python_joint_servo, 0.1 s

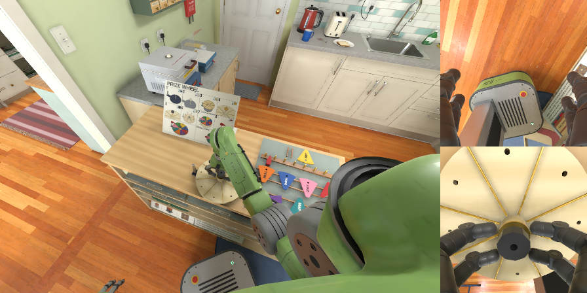R joints -5 -32 85 49 136 127 -89, 452 -138 921, 0 0 -100, -65 -76 0, 35, tips 18 -26 131, 18 26 131, -18 25 131, -18 -26 130. L joints 68 -22 7 96 151 95 -115, 164 426 684, 0 0 -100, 95 -30 0, 126, tips 18 74 147, 18 -74 147, -18 -74 147, -18 74 147. Torso joints 768. Base. Head -20 52. Camera 102 9 1611, 58 -23 -79, -34 -94 2
right.servo_j([-0.091, -0.555, 1.485, 0.847, 2.372, 2.224, -1.553])
right.gripper.move(0.035)
right.move_thumb(0.018, -0.026, 0.131)
right.move_index(0.018, 0.026, 0.131)
right.move_middle(-0.018, 0.025, 0.131)
right.move_ring(-0.018, -0.026, 0.130)
left.servo_j([1.194, -0.379, 0.114, 1.673, 2.639, 1.658, -2.003])
left.gripper.move(0.126)
left.move_thumb(0.018, 0.074, 0.147)
left.move_index(0.018, -0.074, 0.147)
left.move_middle(-0.018, -0.074, 0.147)
left.move_ring(-0.018, 0.074, 0.147)
torso.move(0.768)
base.move(0.000, 0.000, 0.000)
head.move(-0.348, 0.910)

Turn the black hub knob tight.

right.servo_j([-0.093, -0.560, 1.492, 0.844, 2.370, 2.221, -2.048])
right.gripper.move(0.033)
right.move_thumb(0.018, -0.024, 0.131)
right.move_index(0.018, 0.023, 0.131)
right.move_middle(-0.018, 0.022, 0.131)
right.move_ring(-0.018, -0.024, 0.130)
left.servo_j([1.195, -0.384, 0.122, 1.671, 2.638, 1.660, -2.004])
